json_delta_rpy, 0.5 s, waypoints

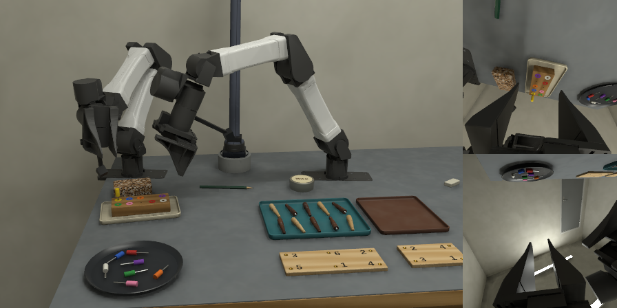R 356 -274 165, 85 53 -3, -53 84 -10, 30. L 274 -122 107, 10 -41 -91, 97 25 0, 75. Camera 1370 57 517, -94 -5 -33, -5 100 -1

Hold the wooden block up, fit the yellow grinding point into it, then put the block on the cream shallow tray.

{"done": true}
